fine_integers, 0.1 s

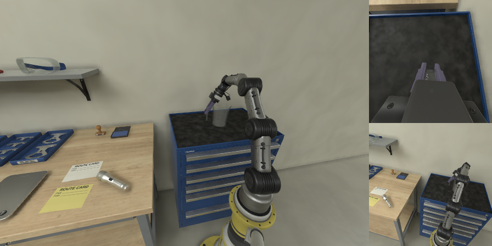R 398 -365 157, 39 28 -88, 58 -81 0, 22. Camera 51 424 534, 49 -73 -48, -83 -56 0
39810,-36465,15706,-27649,-8874,-7116,2186

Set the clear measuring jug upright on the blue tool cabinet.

39811,-36461,15607,-27666,-8884,-7105,5375
